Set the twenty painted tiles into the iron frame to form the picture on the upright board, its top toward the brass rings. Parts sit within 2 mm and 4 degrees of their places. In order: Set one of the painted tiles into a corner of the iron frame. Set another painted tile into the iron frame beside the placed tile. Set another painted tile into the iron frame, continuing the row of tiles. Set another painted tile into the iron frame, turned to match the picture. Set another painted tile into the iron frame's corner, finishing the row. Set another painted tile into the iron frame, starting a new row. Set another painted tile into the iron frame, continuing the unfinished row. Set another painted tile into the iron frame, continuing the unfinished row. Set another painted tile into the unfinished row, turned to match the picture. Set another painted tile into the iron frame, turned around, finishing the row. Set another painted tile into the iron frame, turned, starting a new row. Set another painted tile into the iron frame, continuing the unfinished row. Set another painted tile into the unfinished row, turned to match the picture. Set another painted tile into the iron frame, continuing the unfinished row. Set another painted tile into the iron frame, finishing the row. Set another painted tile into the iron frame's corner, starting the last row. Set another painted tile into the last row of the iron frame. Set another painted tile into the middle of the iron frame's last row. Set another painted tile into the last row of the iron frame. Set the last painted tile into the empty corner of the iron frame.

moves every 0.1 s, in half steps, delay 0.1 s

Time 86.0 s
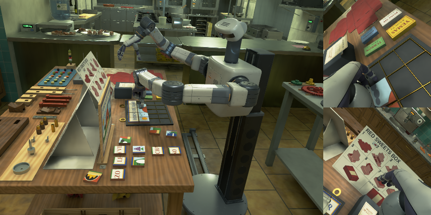C525 R457598620500600500403500475096t515488623i521606624m504606625r487607622l472604602e516596685 L479661595503599486517486402042t515492625i515415626m507455569r490459561l479460555e519605507

L501476498500498500500m500501504r500500502l500501503
L501466490500490500500r500500502
L500462479502480501500
L500464458502462501500r500501501l500500501
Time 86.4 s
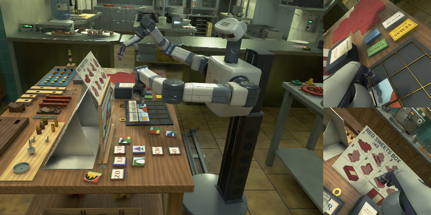C525 R457598620500600500403500475096t515488623i521606624m504606625r487607622l472604602e516596685 L479656594503599486521486403040t515491625i515415626m507456574r490459564l479461558e520602506

L502472440502446501500r500501501e516452434
L504482426502438501500e523448427
L505492422504438501500r500500501e529450427
L504498420502438501500r500500501
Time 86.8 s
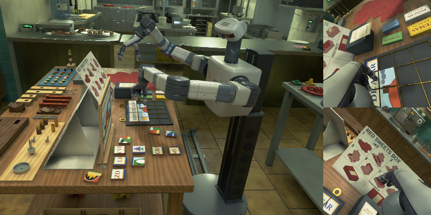C525 R457598620500600500403500475096t515488623i521606624m504606625r487607622l472604602e516596685 L480651581507599490555488418040t515491625i515415626m507456574r490460565l478461559e523593493

L502500419502438501500
L504500420502436501500
L507500418501436503500
L507500418499438502500
